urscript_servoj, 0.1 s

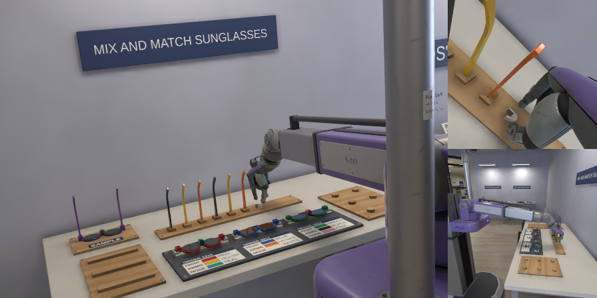R joints 7 84 208 11 -49 -20, 836 -52 36, -1 -1 -100, 99 14 -1, 11, tips 15 26 122, 15 69 123, 6 36 87, -8 31 79, -18 32 70. Torso joints 699. Base. Camera -443 560 534, 91 -36 -22, -39 -92 -10
servoj([0.1198, 1.4653, 0.208, 0.1964, -0.8568, -0.3425])
rq_move(225)
set_thumb([0.015, 0.026, 0.122])
set_index([0.015, 0.069, 0.123])
set_middle([0.006, 0.036, 0.087])
set_ring([-0.008, 0.031, 0.079])
set_little([-0.018, 0.032, 0.070])
set_torso([0.699])
set_base([0.000, 0.000, 0.0000])

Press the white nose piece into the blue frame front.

servoj([0.1195, 1.4651, 0.208, 0.1955, -0.8552, -0.3409])
set_index([0.015, 0.068, 0.123])
set_ring([-0.008, 0.031, 0.078])
set_little([-0.018, 0.033, 0.071])
set_base([0.000, 0.000, 0.0001])
